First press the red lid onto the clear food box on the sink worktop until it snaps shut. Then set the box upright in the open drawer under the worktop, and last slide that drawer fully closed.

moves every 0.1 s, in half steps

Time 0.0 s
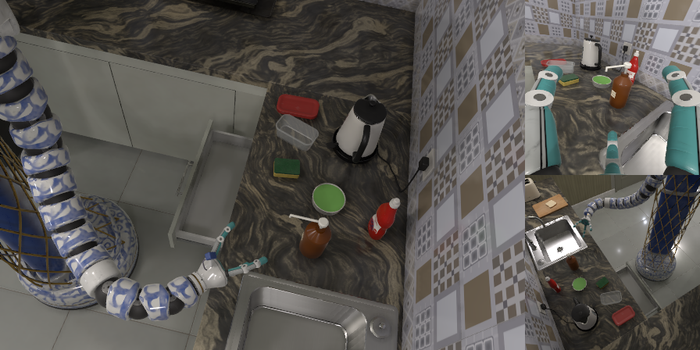C558 R512785361579507561556534424142t500418647i571541647m429541647e402781357

R499498502t500501500i499500500m501500500
R504494515497500500500t500505500i496498500m504498500
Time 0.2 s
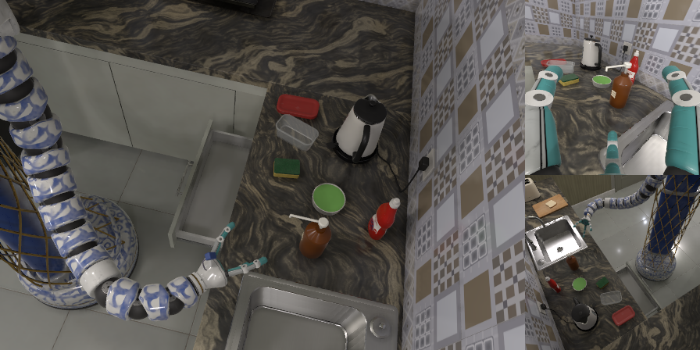C558 R512785361579507561556534424142t500419647i570541647m430541647e402781357

R509490536495502504500
R517484566490504507500t500504500i496498500m504498500
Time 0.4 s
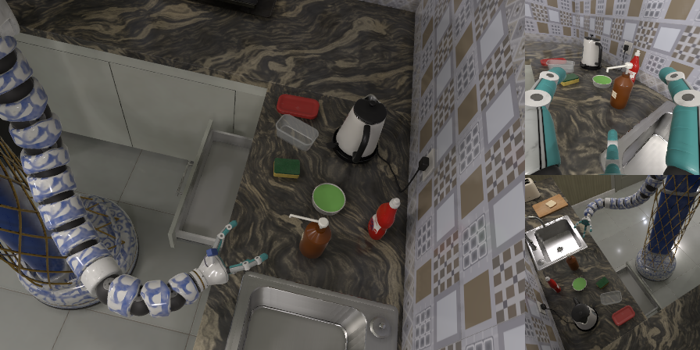C558 R513784364579509560555533423138t500423647i567539647m433539647e402781358

R525478592486504510500t500503500i497498500m503498500
R530474613483504510500t500503500i497498500m503498500
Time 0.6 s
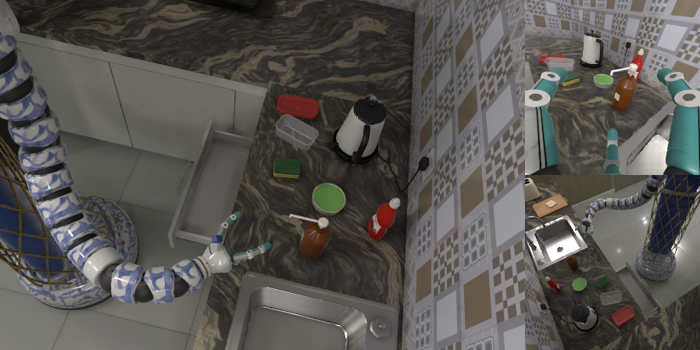C558 R515783372579515559553532421133t500425647i565537647m436537647e401781361

R533474622482506512500t500503500
R537470627482506512500t500502501i496498501m504498501
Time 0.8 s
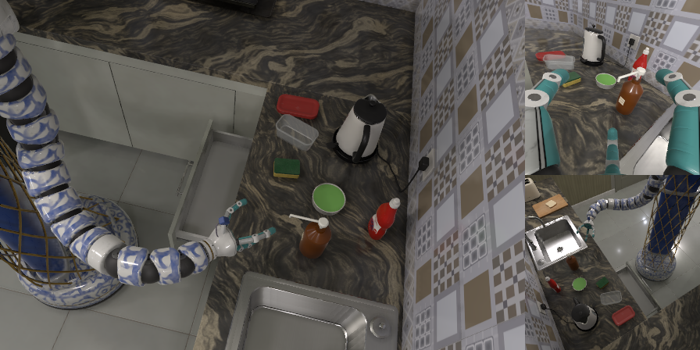C558 R519781382580521556550529418130t500427647i563537647m437536647e401780366

R536470629482506512500t500509502i487492502m513493502
R537472627483506513500t500502501i496498501m504498501
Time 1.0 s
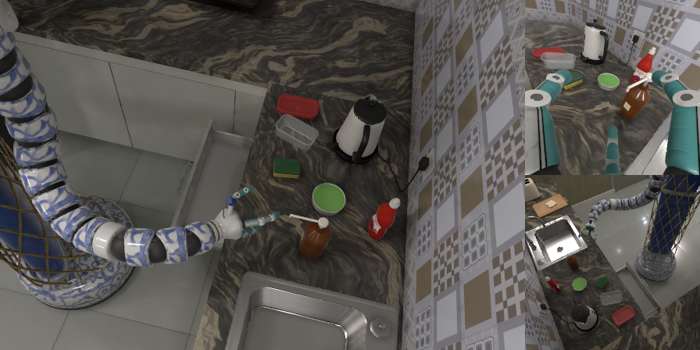C558 R522779393580527554547527416116t500432648i556532648m444533648e402777369

R536468629482506512500t500507500i491495501m509495501e529448521
R536468629482506512500t500495498i507504498m493504498
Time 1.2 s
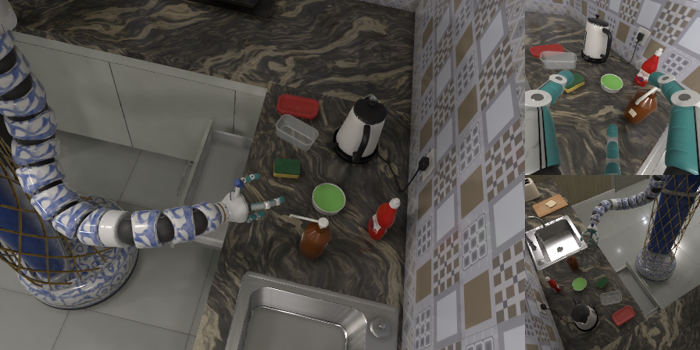C558 R525777403580534550545524414112t500434648i554531649m446532649e405773371

R536468632482506512500t500495498
R535470630482506512500
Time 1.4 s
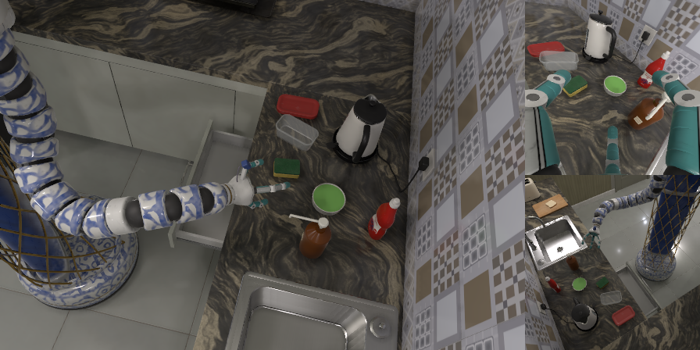C558 R529775414579539547542521412125t500428647i560535647m439535647e408767373

R535468630482506512500
R536470629481506513500
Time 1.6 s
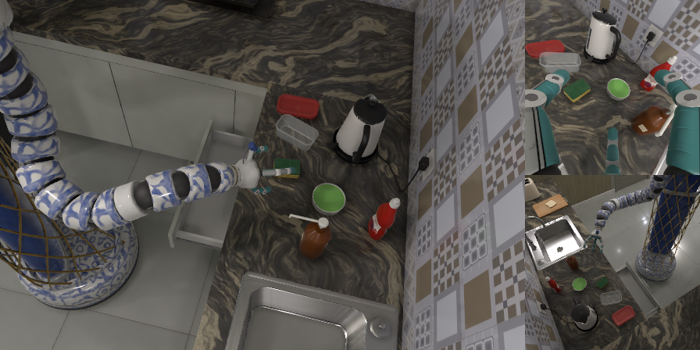C558 R532772425578545543540517410128t500427646i562536647m438536647e414762375

R536470629482506514500
R536468629481506513500
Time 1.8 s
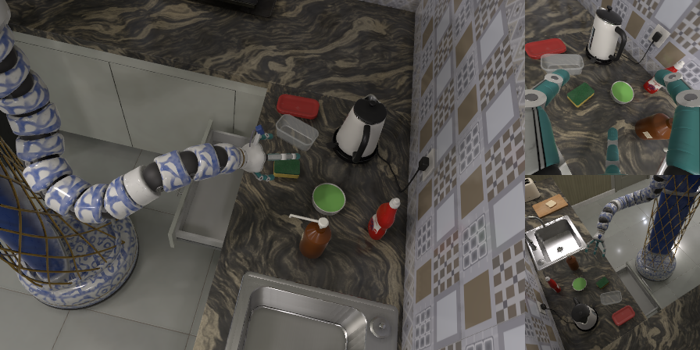C558 R535770435577550539538514408128t500427646i562536647m438536647e421757380

R536468629481506513500e595454587
R537468627481506513500e600454598
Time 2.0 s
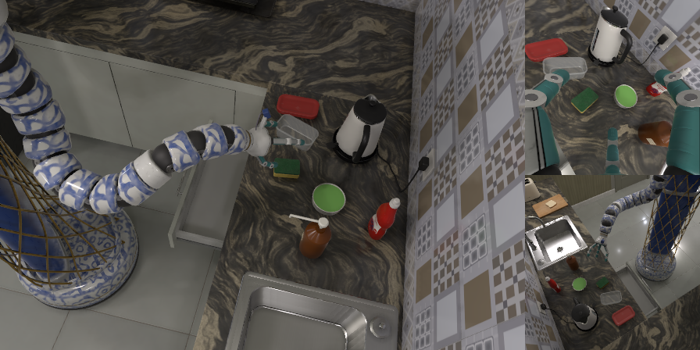C558 R538769443576554536536511407128t500427646i562536647m438536647e429754388

R537470627481506513500e601452609
R536470629481506513500
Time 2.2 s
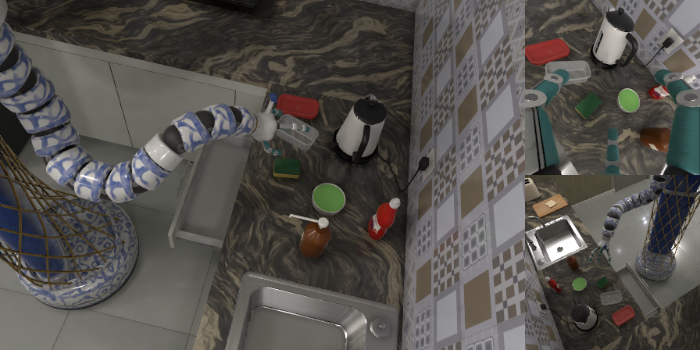C558 R542766456574560531534506406128t500427646i562536647m438536647e438750396

R534470628480508515500
R536466629480508515500
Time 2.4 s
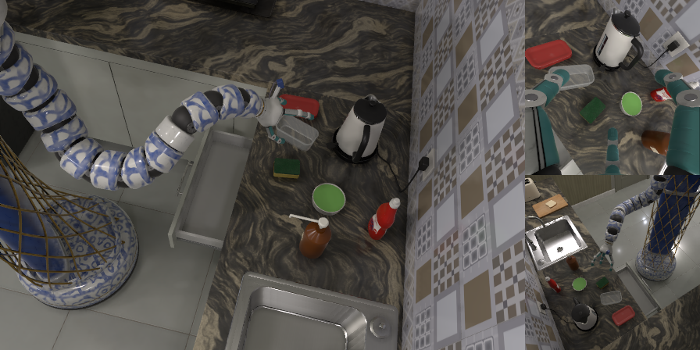C558 R546764467572564526532503405128t500427646i562536647m438536647e446746407

R535466630480508515500e583468670
R535466630481506513500e574480688
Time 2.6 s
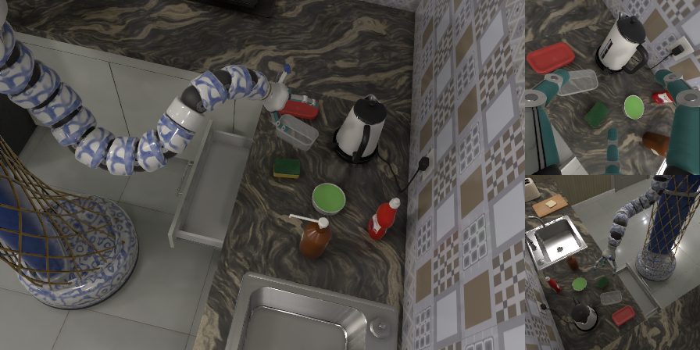C558 R549761477570568521530499405128t500427646i562536647m438536647e453743420

R533468629480506515500e563484707
R531472628480508515500e553470708
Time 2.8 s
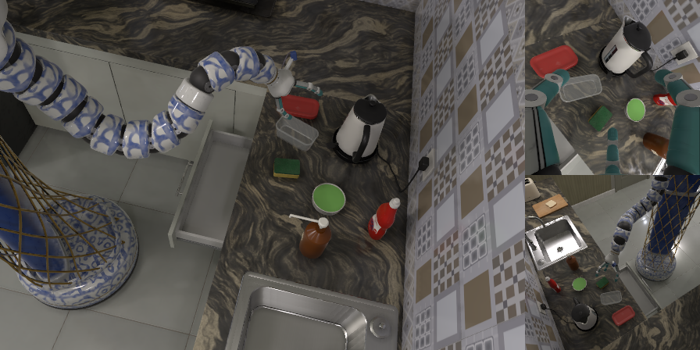C558 R553759488567572517529495404128t500427646i562536647m438536647e459742436

R530470630479506512500e545454699
R529472624479506512500
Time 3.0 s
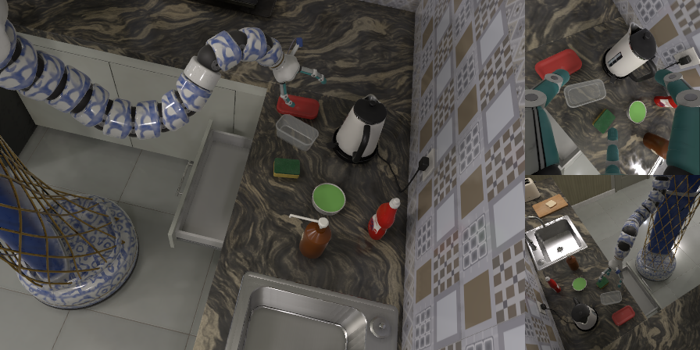C558 R556757498564576511527491404128t500427646i562536647m438536647e463739454

R529474614482506512500
R528474606482506512500
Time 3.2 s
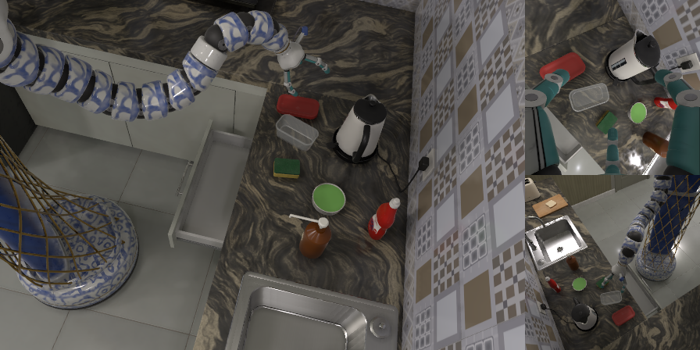C558 R558756508561579506526487404128t500427646i562536647m438536647e466733468

R525476596484506508500
R521474591485504507500
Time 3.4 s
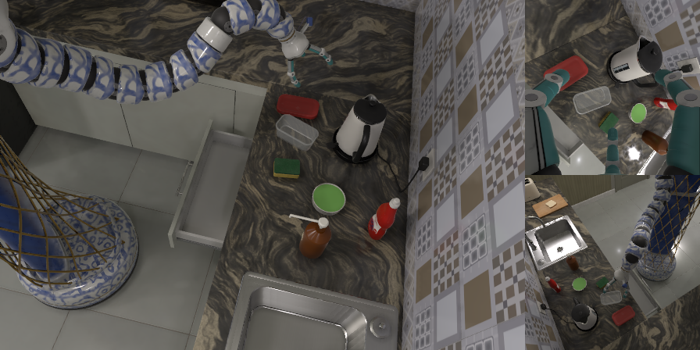C558 R561754516559581502525484405128t500427646i562536647m438536647e468726481

R518480584487504508500e508432633
R519480580487504508500e510430627
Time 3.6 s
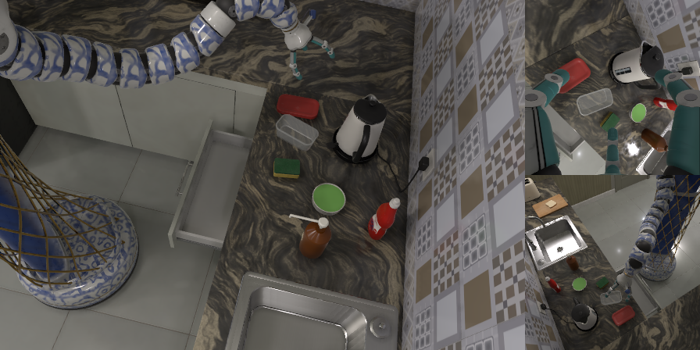C558 R563753522556583498524481405128t500427646i562536647m438536647e468720492

R519480577488504506500e514430618
R520480576488502506500e516420602
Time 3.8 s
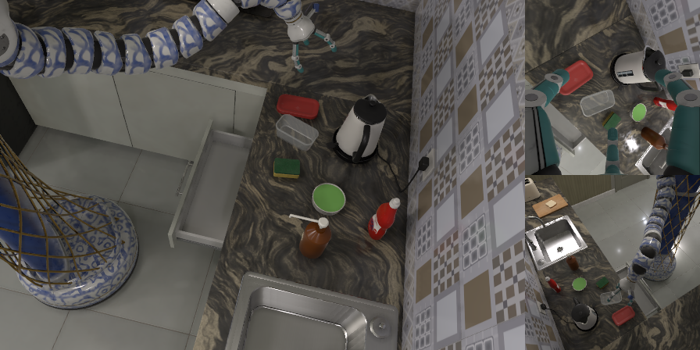C558 R565752529554584494523478405128t500427646i562536647m438536647e469714502

R519478570489502505500e519416587
R517482562489502505500e523414571
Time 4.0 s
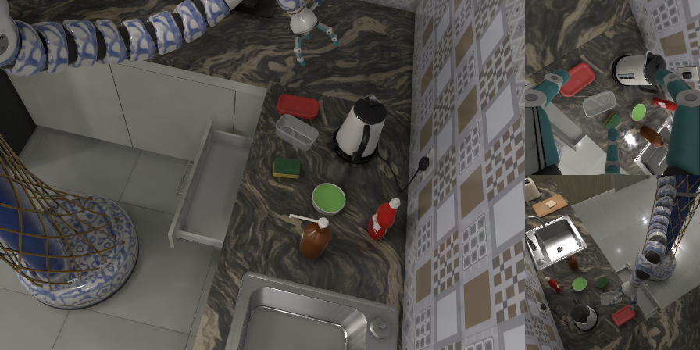C558 R566750535552585491523476406128t500427646i562536647m438536647e471707510

R510484544
hold
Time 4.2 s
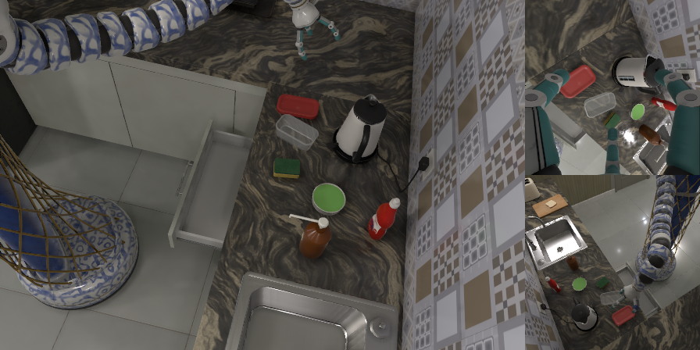C558 R567749539552585489523474406128t500427646i562536647m438536647e472701516

hold
R498496499500500500500
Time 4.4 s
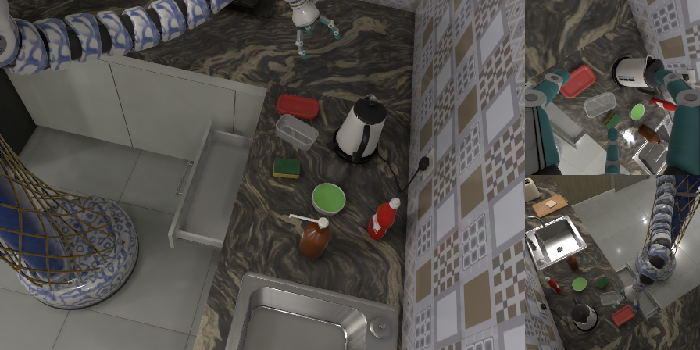C558 R567749539552585489523474406128t500427646i562536647m438536647e472700516

R498496499
hold
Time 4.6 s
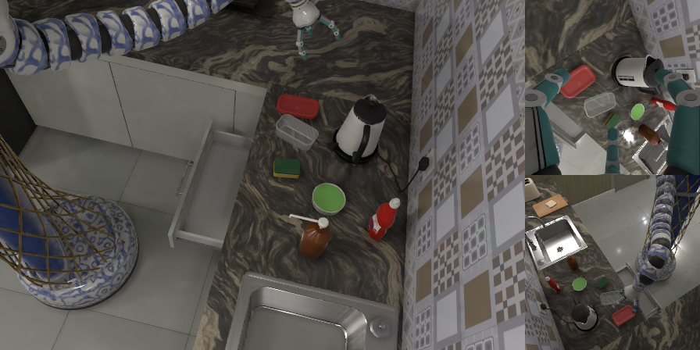C558 R568749539552585489523474406128t500427646i562536647m438536647e472700516

R497498500
R497504500e504502501
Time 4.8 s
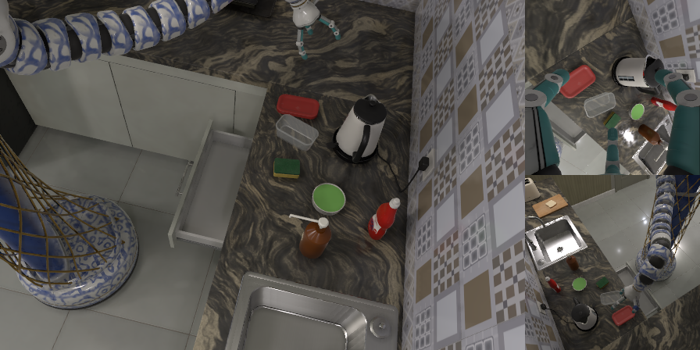C558 R568749539552585489523474406128t500427646i562536647m438536647e473699516

R497512500e504510501
R497524500e503522502
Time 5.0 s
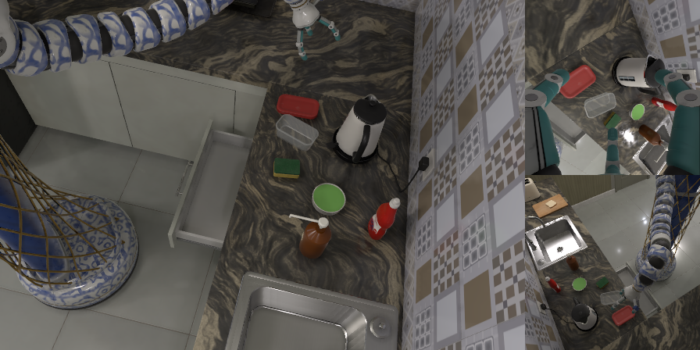C558 R568750539552585489523474406128t500427646i562536647m438536647e473700516

R497534500e503532502
R497544500e502542501
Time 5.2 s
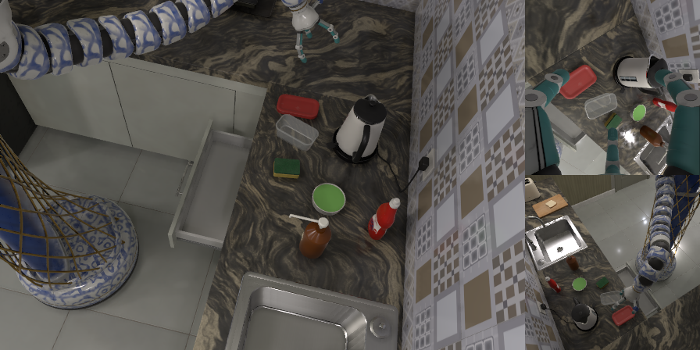C558 R568754539552585489523474406128t500427646i562536647m438536647e473703516

R497554500e502550501
R497564500e502558501
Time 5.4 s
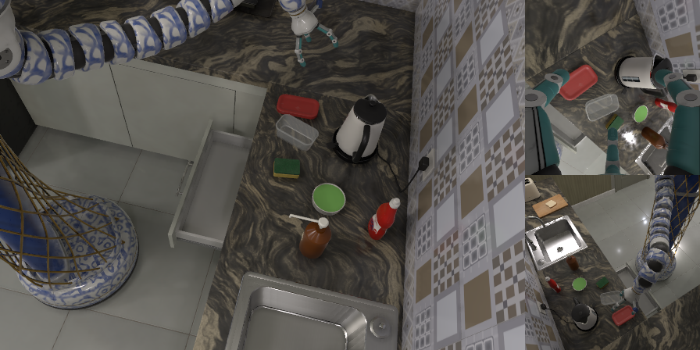C558 R568759539552585489523474406128t500427646i562536647m438536647e473707516

R496566502e502560501
R496562502e502560501
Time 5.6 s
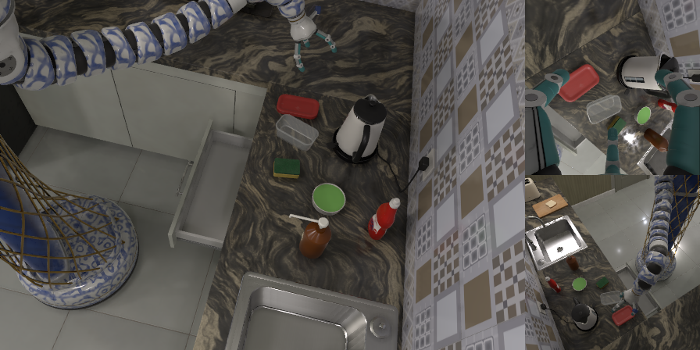C558 R568765539552585489523474406128t500427646i562536647m438536647e473713516

R497556500e502556501
R496556499e503556500
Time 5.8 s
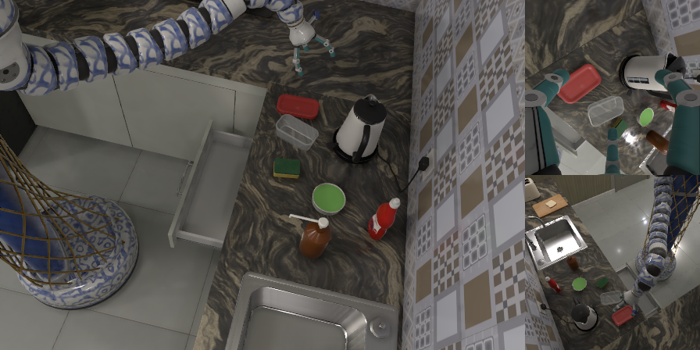C558 R568768539552585489523474406128t500427646i562536647m438536647e473718516

R496550499e502548501
R497548500e502544501
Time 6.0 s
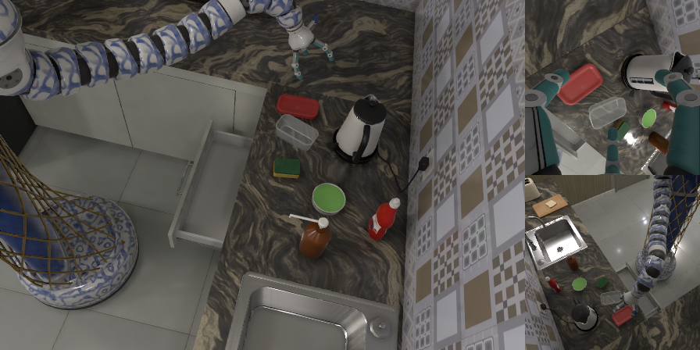C558 R568773539552585489523474406128t500427646i562536647m438536647e473723516

R497548500e502546501
R497552500e502550501
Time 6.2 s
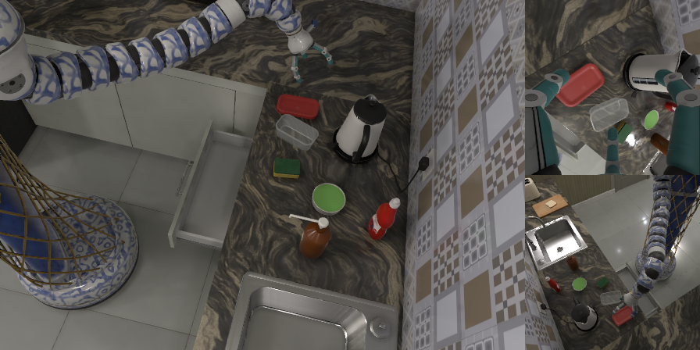C558 R568779539552585489523474406128t500427646i562536647m438536647e473727516

R497556500e502554501
R497552500e502552501
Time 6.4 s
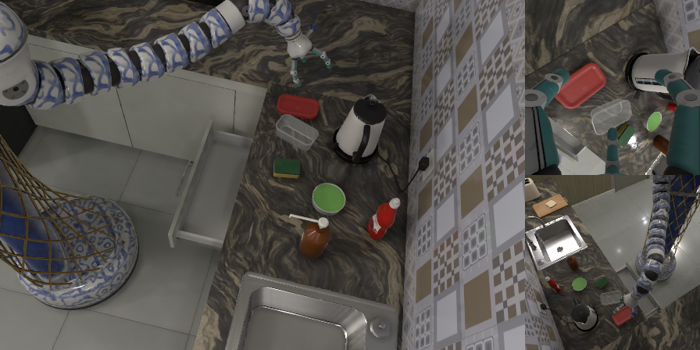C558 R568784539552585489523474406128t500427646i562536647m438536647e473732516

R497556500e502554501
R497556500e502554501
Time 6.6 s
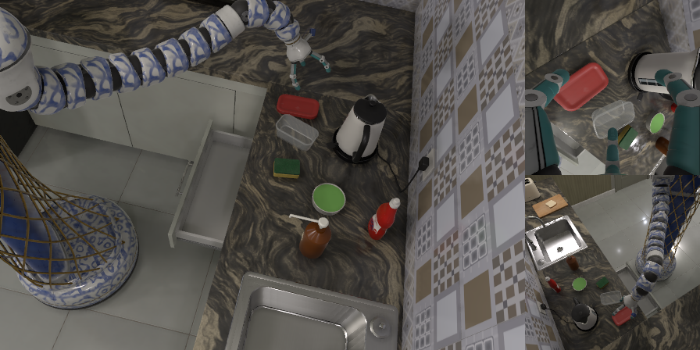C558 R568788539552585489523474406128t500427646i562536647m438536647e473737516

R497558500e502556501
R496554502e502554501
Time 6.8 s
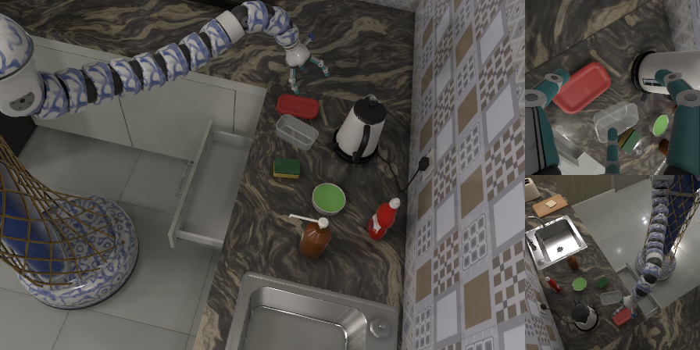C558 R568793539552585489523474406128t500427646i562536647m438536647e473742516

R496552502e502554501
R497554500e502554501
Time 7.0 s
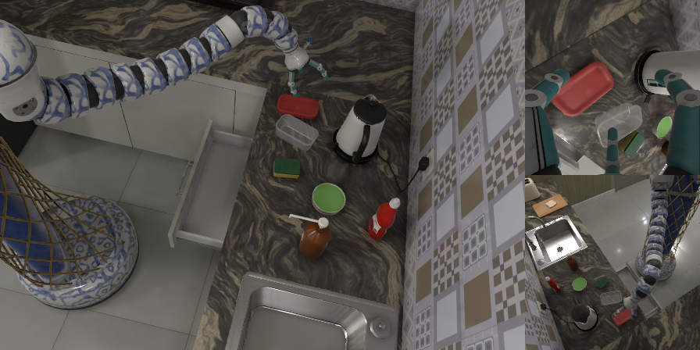C558 R568798539552585489523474406128t500427646i562536647m438536647e473746516

R497556500e502554501
R497556500e502554501
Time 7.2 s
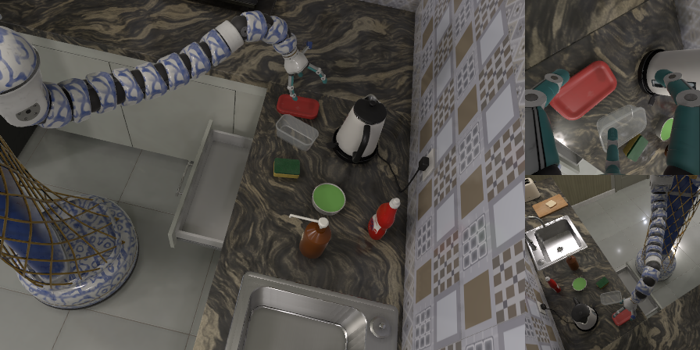C558 R568803539552585489523474406128t500427646i562536647m438536647e473751516

R497554500e502554501
R497554500e502554501
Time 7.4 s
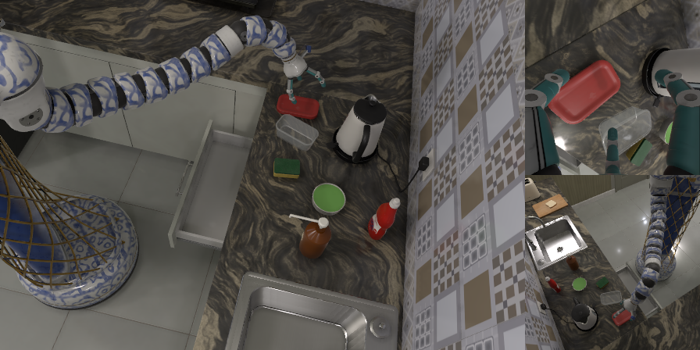C558 R568807539552585489523474406128t500427646i562536647m438536647e473756516

R497554500e502554501
R497552500e502552501
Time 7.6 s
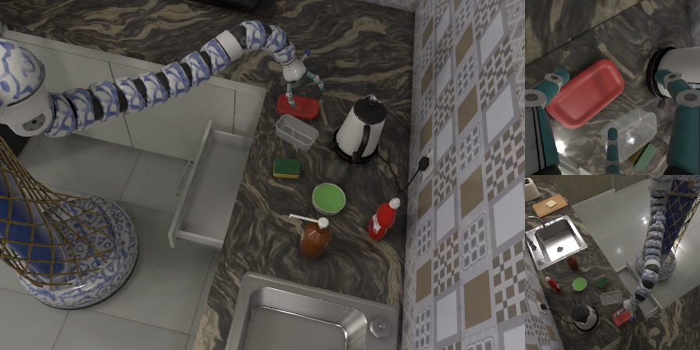C558 R568813539552585489523474406128t500427646i562536647m438536647e473761516

R497544500e502548501
R497534500e502538501
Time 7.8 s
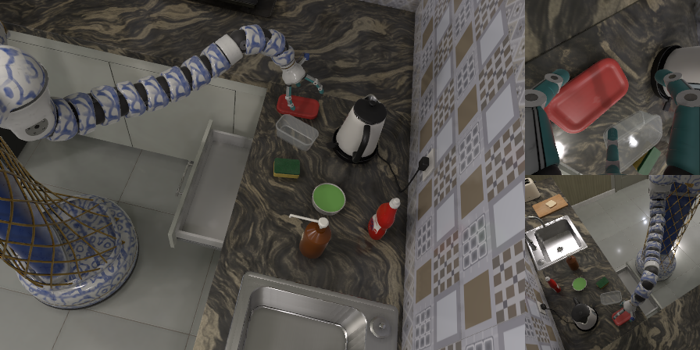C558 R568817539552585489523474406128t500427646i562536647m438536647e473766516

R497522500
hold
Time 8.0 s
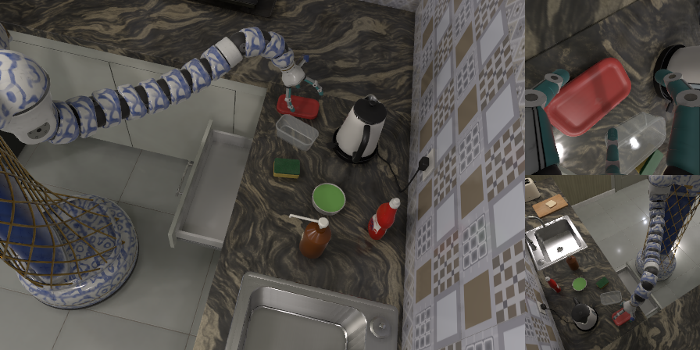C558 R568819539552585489523474406128t500427646i562536647m438536647e473769516

hold
hold
R501516498
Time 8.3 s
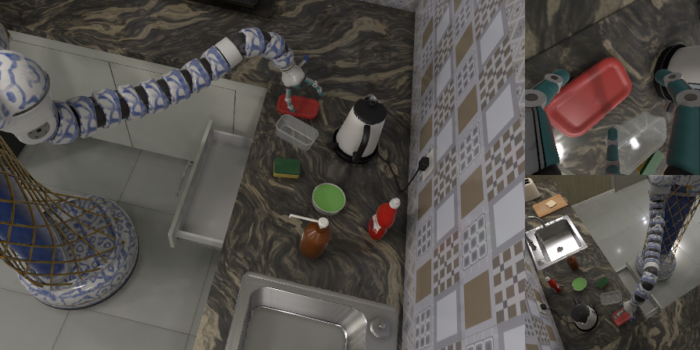C558 R568819539552585489523474406128t500427646i562536647m438536647e473769516

R505532496
R509546494
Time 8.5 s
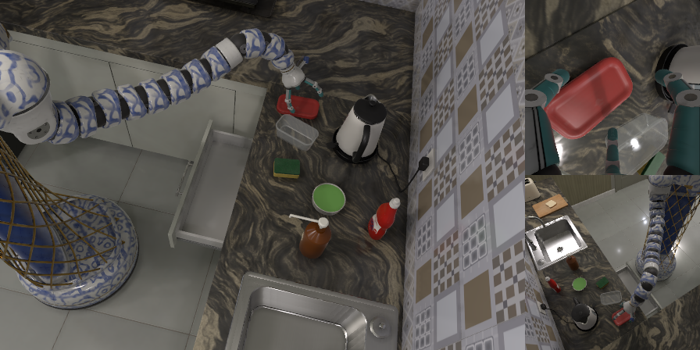C558 R568821539552585489523473406128t500427646i562536647m438536647e473770516

R509550494
R508542496
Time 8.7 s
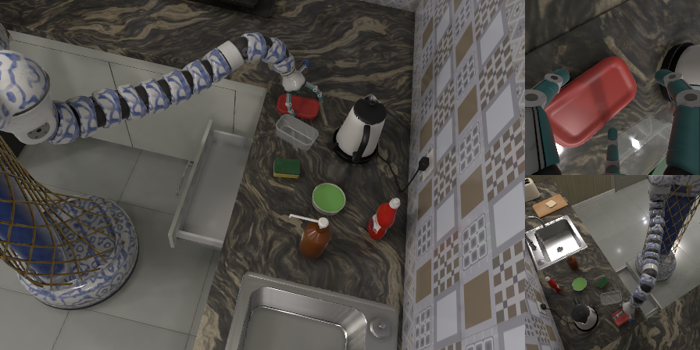C558 R569826538551585488523473406128t500427646i562536647m438536647e474771516

R505530496
R501516498
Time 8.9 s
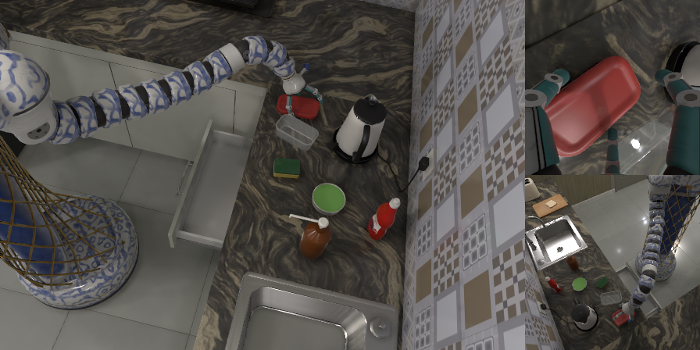C558 R570829538551585488523473406128t500427646i562536647m438536647e474772515

hold
hold
